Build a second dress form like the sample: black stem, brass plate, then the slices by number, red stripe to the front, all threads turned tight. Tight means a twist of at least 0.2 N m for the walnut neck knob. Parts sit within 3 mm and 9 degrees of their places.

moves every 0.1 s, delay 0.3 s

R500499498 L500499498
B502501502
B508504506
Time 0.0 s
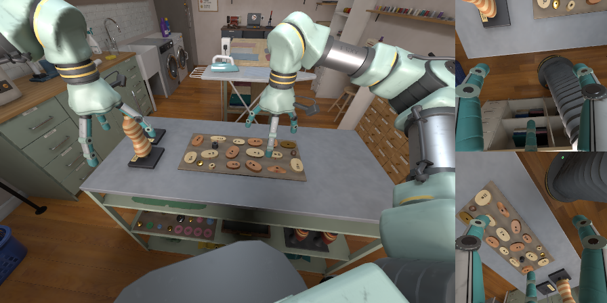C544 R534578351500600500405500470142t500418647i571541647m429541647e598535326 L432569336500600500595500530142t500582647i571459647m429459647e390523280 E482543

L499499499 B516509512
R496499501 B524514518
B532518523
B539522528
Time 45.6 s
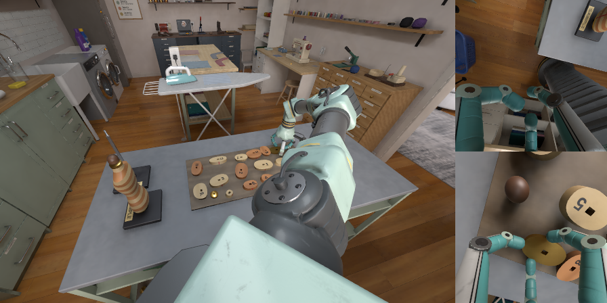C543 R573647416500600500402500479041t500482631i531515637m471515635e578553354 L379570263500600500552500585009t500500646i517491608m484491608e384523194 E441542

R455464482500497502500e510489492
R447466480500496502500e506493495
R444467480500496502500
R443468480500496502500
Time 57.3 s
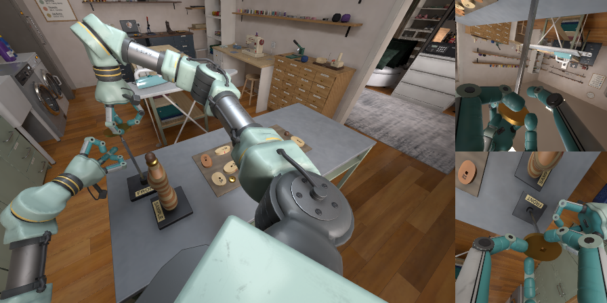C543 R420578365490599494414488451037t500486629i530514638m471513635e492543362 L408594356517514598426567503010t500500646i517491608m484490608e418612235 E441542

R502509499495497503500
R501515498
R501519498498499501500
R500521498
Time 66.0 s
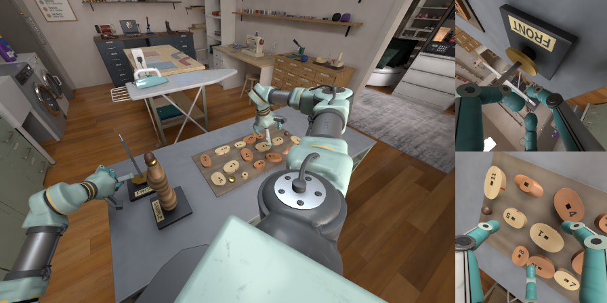C543 R554628422533593515415536461107t500435647i553531646m449530646e574555356 L402626354506557582475580446009t500500647i517491608m484490608e412604238 E441542

R501504499t500508500i496498500m503498500 L505454501523514523500
R500504499t500508500i497498500 L504455501522515522500
R500504499t500497500i498499500m502499500 L503461501519513519500
R500504499t500502500i492495499m507496500 L502470501514510514500
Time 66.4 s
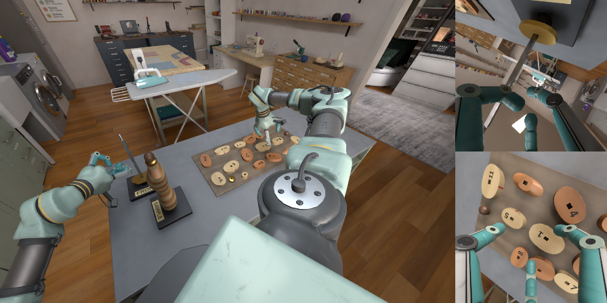C543 R554630422533593515415536461085t500446647i543525647m458524646e573556356 L405608355507531595443579478009t500500647i517491608m484490608e410608232 E441542

R501504499t500501500i499499500m501500500 L501481500509507509500e492489501
R501504499500501500500t500507500i496497500m504498500 L502489499
R501504499t500503500i502501500m497502500
R500504499t500503500
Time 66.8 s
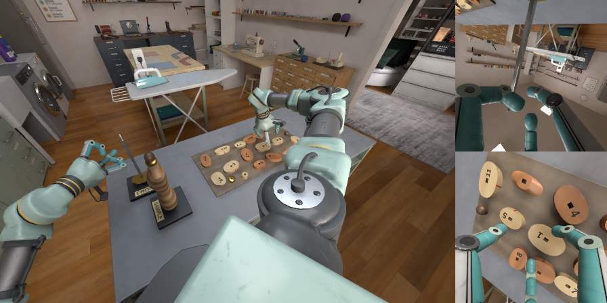C543 R554632422533593515415536461078t500448647i538522646m462522646e573556356 L405597356514516598428569499009t500500647i517491608m484490608e407605231 E441542

R500504499
R500504499
R500504499
R500506499
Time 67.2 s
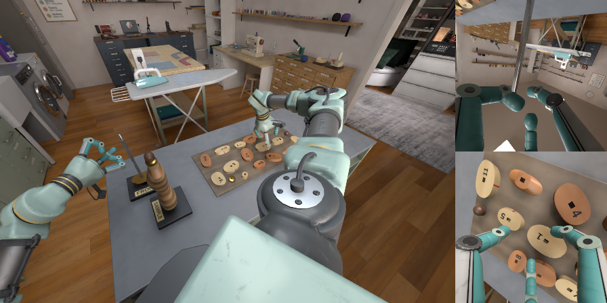C543 R554634422533593515415536461076t500453647i539522646m461523646e572557357 L406595356516514598426567503009t500500647i517491608m484490608e406603230 E441542

R501510498
R501514498
R500515498
R500512499
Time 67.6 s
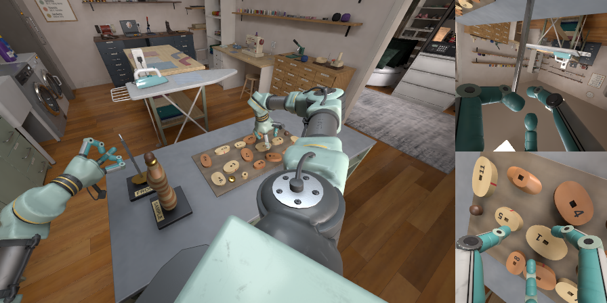C543 R554636423533593515415536461077t500453647i540523646m460523646e571557357 L406596356516514598426568503009t500500647i517491608m484490608e406603230 E441542

R500508499t500508500i493496500m507496500
Rt500502500i497499500m503498500
R500501498t500505499i493496499m507496499
Rt500506499i493496499m507496499
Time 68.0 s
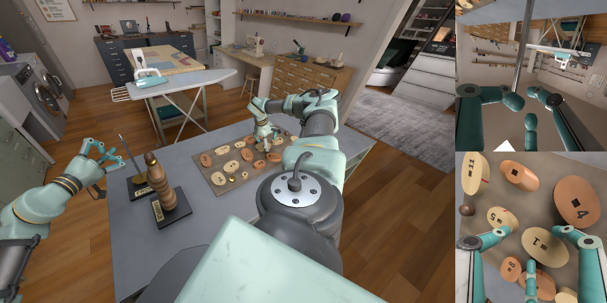C543 R554642423533593515415536461076t500454647i540523646m460523646e570558358 L406596356516514598426568503009t500500647i517491608m484490608e406603230 E441542

Rt500506499i493496499
Rm506497499
hold
Rt500501500
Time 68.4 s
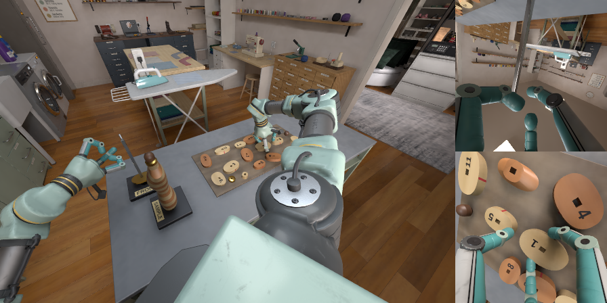C543 R554643423533593515415536461063t500461646i535519646m465519646e569558359 L406596356516514598426568503009t500500647i517491608m484490608e406603230 E441542

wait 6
R500497499
R500495498
R500491498
R499485497
R494478496
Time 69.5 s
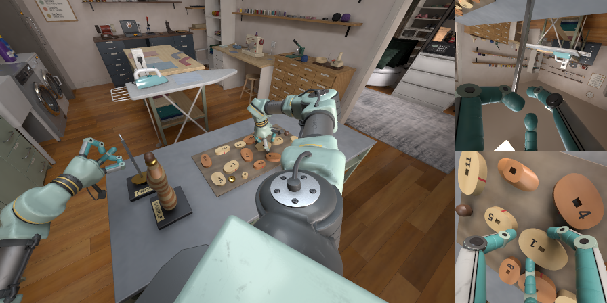C543 R554643423533593515415536461060t500464646i534518646m465518646e569558358 L406596356516514598426568503009t500500647i517491608m484490608e406603230 E441542

R485471492
R473468487500499500500
R461467482
R453468478
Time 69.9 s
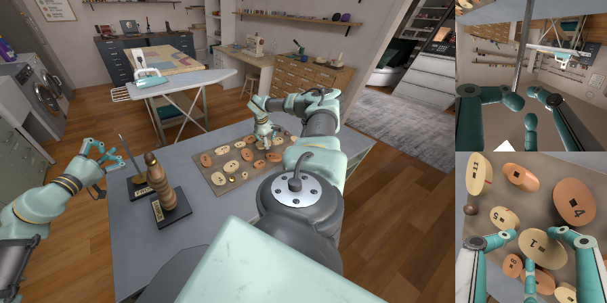C543 R552637422533593515415536461060t500464646i534518646m465518646e571557357 L406596356516514598426568503009t500500647i517491608m484490608e406603230 E441542

R448469476500499500500
R446469475
R445469475500499500500
R445469475500499500500e470499514
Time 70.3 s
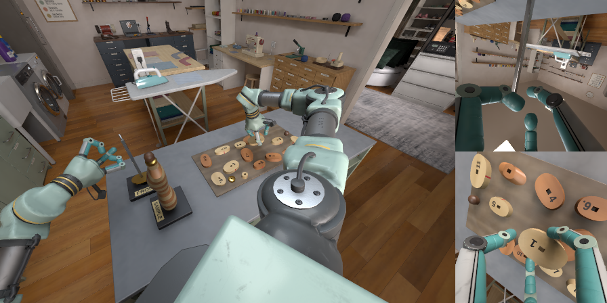C543 R540627416532593515415536461060t500464646i534518646m465518646e570556358 L406596356516514598426568503009t500500647i517491608m484490608e406603230 E441542

R445469475e466496514 Le501497502
R445469474500498500500
R445469474
R445469474e456488513 Le500499502
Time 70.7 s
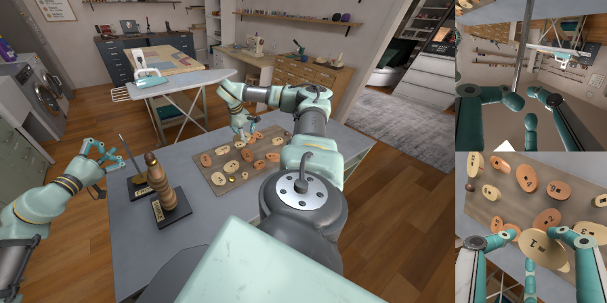C543 R518616407532593516416536459060t500464646i534518646m465518646e561557362 L406596356516514598426568503009t500500647i517491608m484490608e406604230 E441542

R445469475499499500500e453480511
R446469475e452471508
R446468475499499500500e451467505
R446469474500499500500e448466502
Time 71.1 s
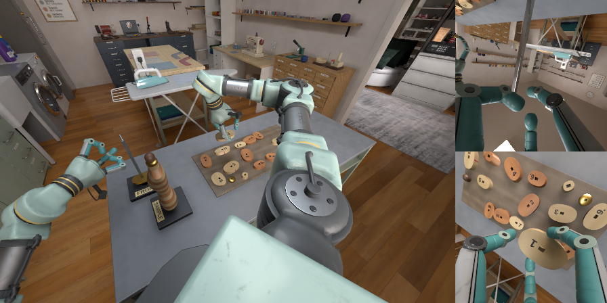C543 R499606399532593517417536458060t500464646i534518646m465518646e547553367 L406596356516514598426568503009t500500647i517491608m484490608e406603230 E441542

R446468474e448464498
R446468474500499500500
R446469475500499500500
R445469475500498500500e444473488
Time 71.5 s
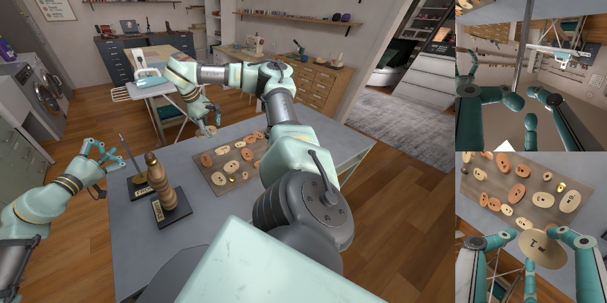C543 R482597392532593516417536457060t500464646i534518646m465518646e535544368 L406596356516514598426568503009t500500647i517491608m484490608e406603230 E441542

R445469474e444474485
R446469474e444475481
R446470474500499501500
R447475475
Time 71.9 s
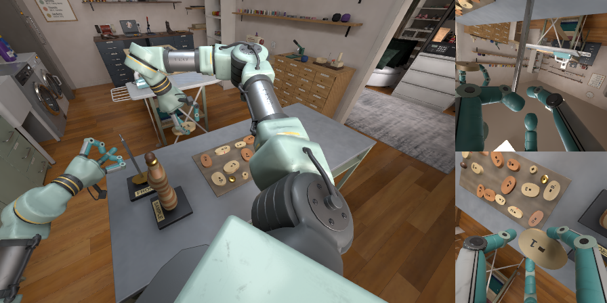C543 R460585382532593517418536455060t500464646i534518646m465518646e512530364 L406596356516514598426568503009t500500647i517491608m484490608e406603230 E441542

R448480475
R449485476
R450490476
R453493477
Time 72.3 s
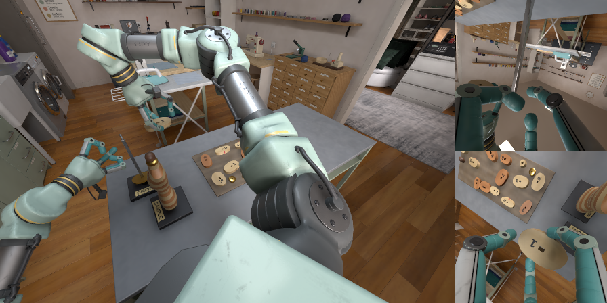C543 R444577375532593517418536455060t500464646i534518646m465518646e498524359 L406596357516514598426568503009t500500647i517491608m484490608e406603231 E441542

R458495479 L501498498
R467496483501499500500
R477497488
R487498492
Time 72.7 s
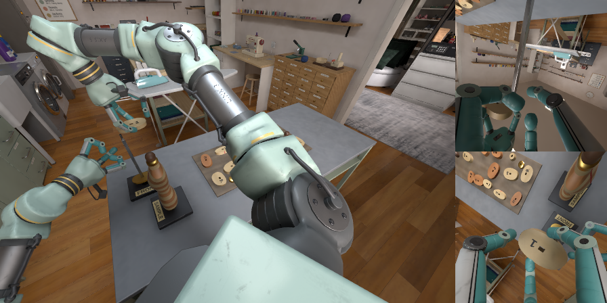C543 R425574367532593517419536455060t500464646i534518646m465518646e477522347 L406596357516514598426568503009t500500647i517491608m484490608e407603231 E441542

R494498495
hold
hold
hold
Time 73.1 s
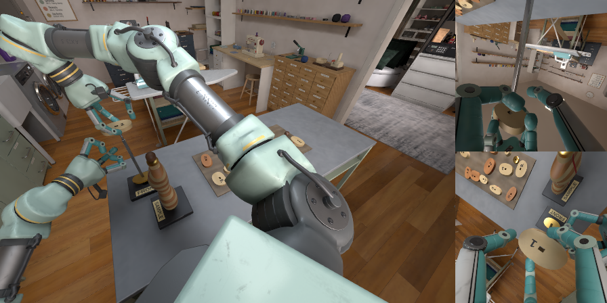C543 R418573364532593518419536454060t500464646i534518646m465518646e470523341 L406596357516514598426568503009t500500647i517491608m484490608e407603231 E441542

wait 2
R502499498
R503499498
hold
R502499498 L502498498
hold
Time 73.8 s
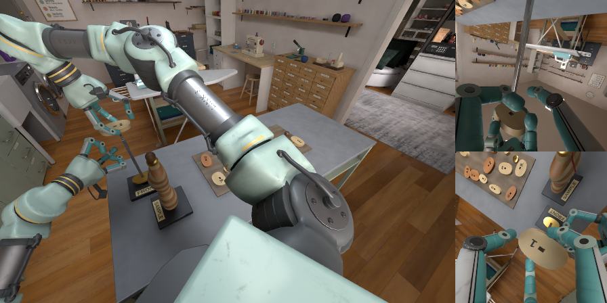C543 R418573364532593518419536454060t500464646i534518646m465518646e470523341 L406596357516514598426568503009t500500647i517491608m484490608e407603231 E441542

hold
hold
hold
hold
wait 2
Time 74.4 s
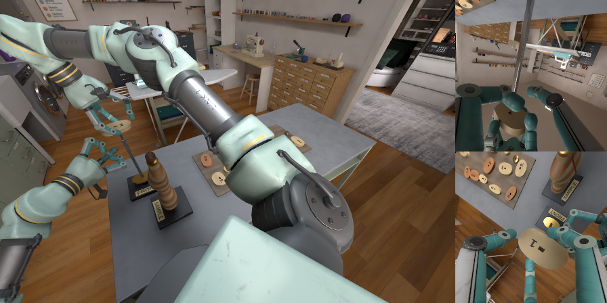C543 R418573364532593518419536454060t500464646i534518646m465518646e470523342 L407596357516514598426568503009t500500647i517491608m484490608e407603231 E441542

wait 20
R502501497499501501500
R503503497499502502500
R504507497498502502500
R504510498498502502500
R503513498
R501516498
R501519498
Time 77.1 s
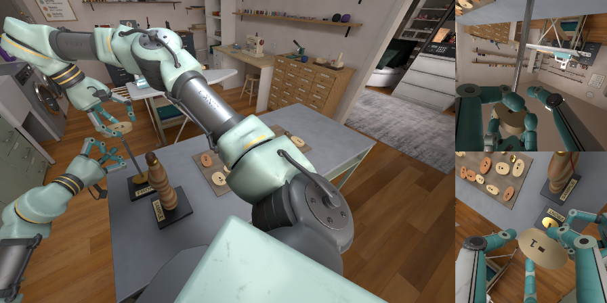C543 R419576364530594515417534455060t500464646i534518646m465518646e471524344 L407596357516514598426568503009t500500647i517491608m484490608e407603231 E441542

R501521498
R501520498
R501518498
R501512498
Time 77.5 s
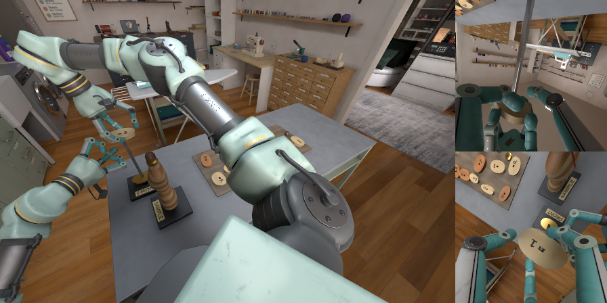C543 R419581364530594515417533455060t500464646i534518646m465518646e472528346 L407596357516514598426568503009t500500647i517491608m484490608e407603231 E441542

R501508498
R501503498
L501498497
hold
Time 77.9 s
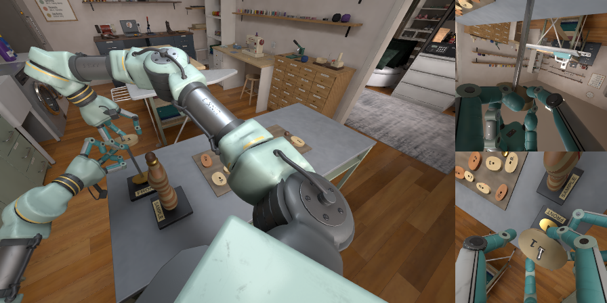C543 R419588364530594515417533455060t500464646i534518646m465518646e472532347 L407596357516514598426568503009t500500647i517491608m484490608e407603231 E441542

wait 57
Rt500497500i497501500m503501500
Rt500492501i503504501m498504501
Rt500489501i506506501m494505501
Ri507506500m494505500
hold
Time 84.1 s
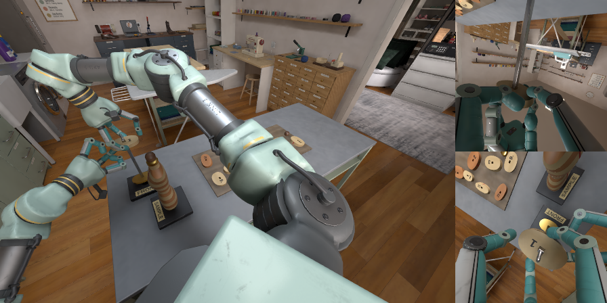C543 R419589364530594515417533455062t500463646i535518646m465518646e472533348 L407596357516514598426568503009t500500647i517491608m484490608e407603231 E441542

Ri502501500
hold
hold
hold
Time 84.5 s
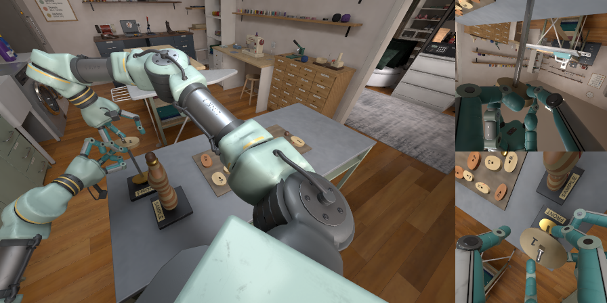C543 R419589364529594515417533455079t500453647i541524647m458524646e472533348 L407596357516514598426568503009t500500647i517491608m484490608e407603231 E441542

R501498498 L501499498
R501494498 L501502498499499499500
R501489498 L502507498498498498500
R501480498 L503516498494495492500
R503472498 L503525498489492487500
R507470499500503501500 L503533498484488481500
R513473501500506500500t500501500i499499500m501500500 L503538498481487478500
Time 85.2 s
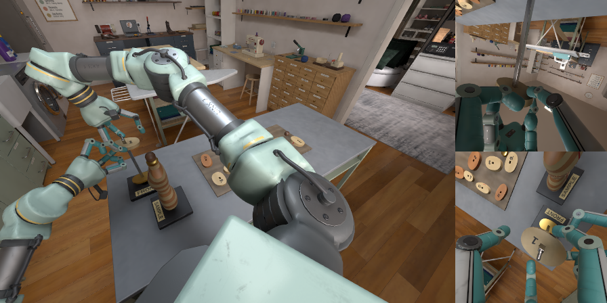C543 R419587364529594515417533455079t500453647i541524647m458524646e472532347 L406597357516515598427568501009t500500647i517491608m484490608e407604230 E441542

R524486506500511500500 L503540498479486475500
R534499509501515500500 L502540499479487474500
R543513512501519500500 L501540499478489474500
R547521513500522500500 L501540500479491475500
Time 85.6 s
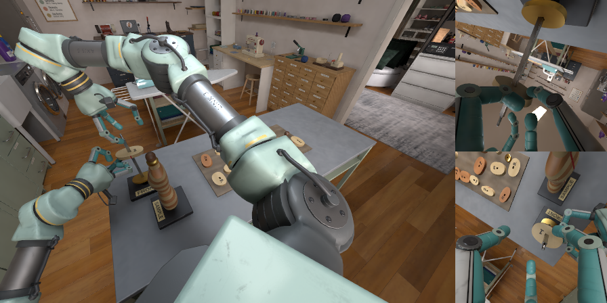C543 R421577364530595513415532459079t500453647i541523647m458524646e475525347 L407610356508531595446581478009t500500647i517491608m484490608e412608233 E441542

R550525514500523499500 L499536499480493478500
R550526514500524499500 L499531499484494482500
R550525514500523499500 L497522496489496489500
R549525513500524500500 L496514495494498494500
